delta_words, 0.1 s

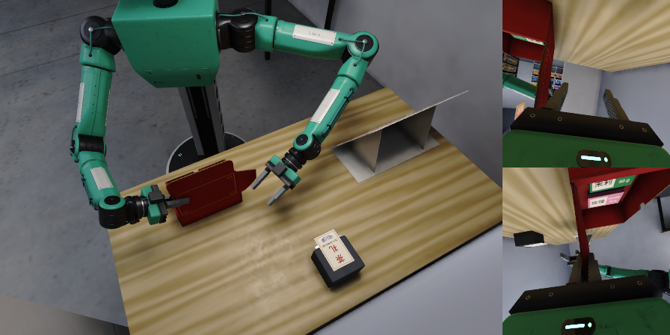R -237 812 429, 81 42 41, -45 0 89, 9. L 10 829 451, -69 43 -58, 64 -1 -77, 68. Base. Camera 1777, -3 83 55, 100 3 0

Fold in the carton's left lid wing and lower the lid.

R down 1 tipaway 0 close 8 L left 1 away 12 cw 1 B500500500
